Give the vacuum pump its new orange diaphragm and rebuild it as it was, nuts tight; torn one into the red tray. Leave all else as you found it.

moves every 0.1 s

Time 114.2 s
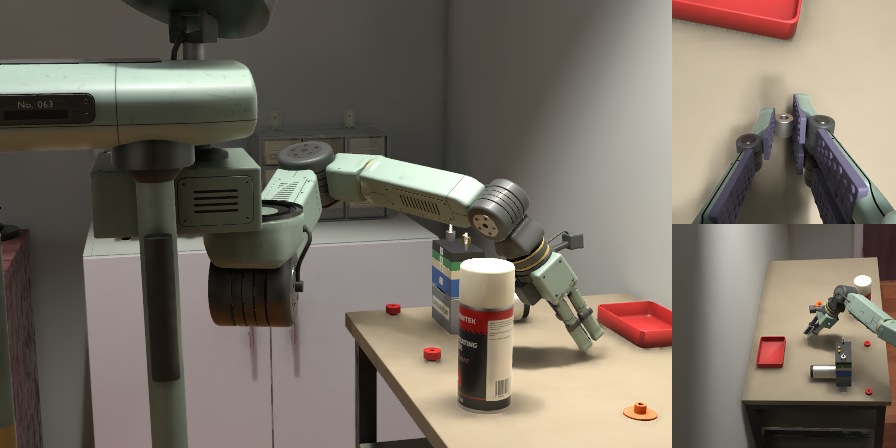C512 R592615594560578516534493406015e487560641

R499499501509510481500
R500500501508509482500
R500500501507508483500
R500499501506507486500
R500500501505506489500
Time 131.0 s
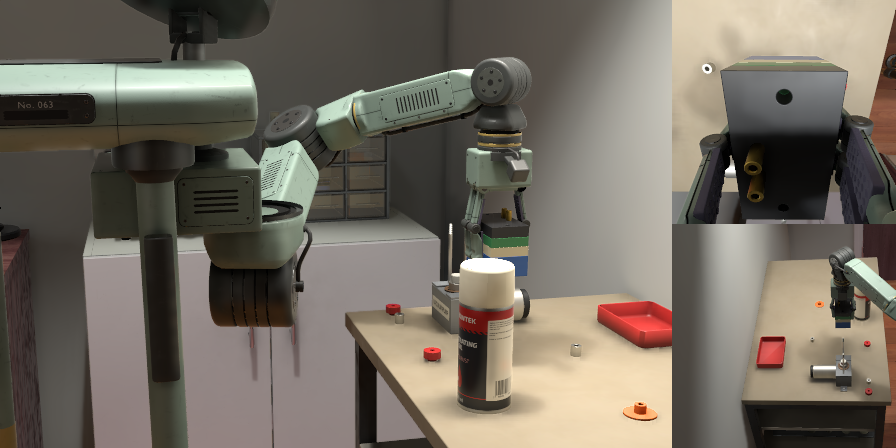C512 R558583592500600500402500479056e483547636

R499535500
R499535500
R500536500
R500536500
R500533500
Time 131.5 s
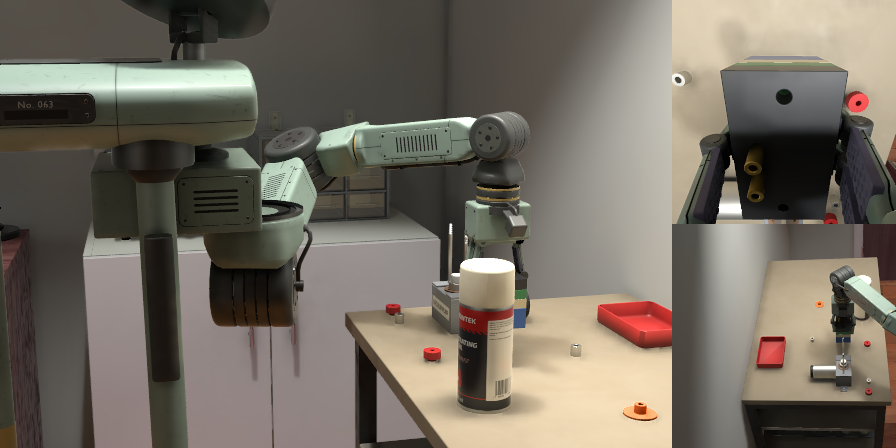C512 R558600592500600500402500479056e483556640

R500530500
R500524500
R499520500
R500513500
R500508500
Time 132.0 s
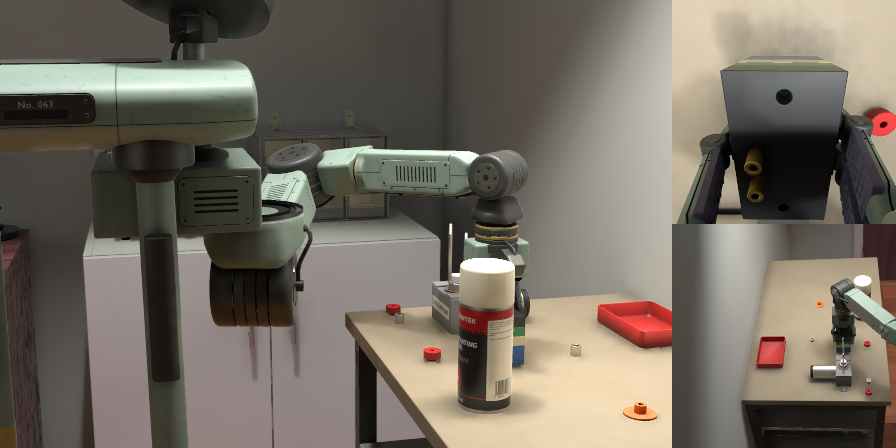C512 R558615592500600500402500479056e483562642

R500503500
hold
hold
R500502500500500500516
hold
hold
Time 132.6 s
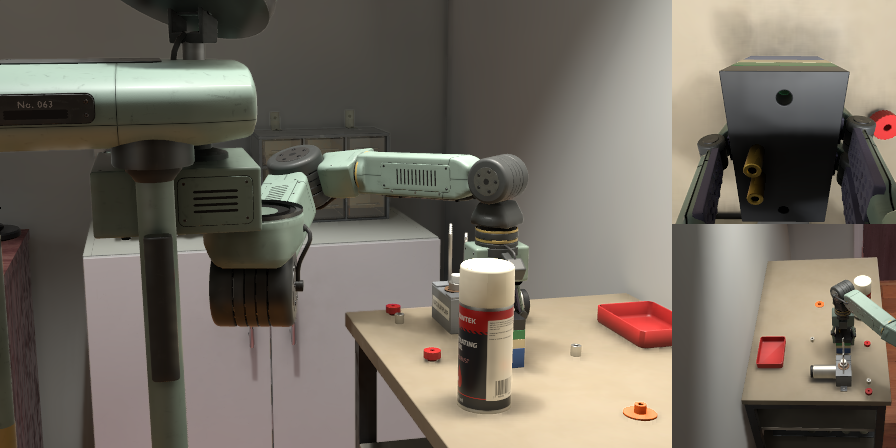C512 R558616592500600500402500479062e483562642

hold
hold
hold
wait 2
R500494500
R500487500
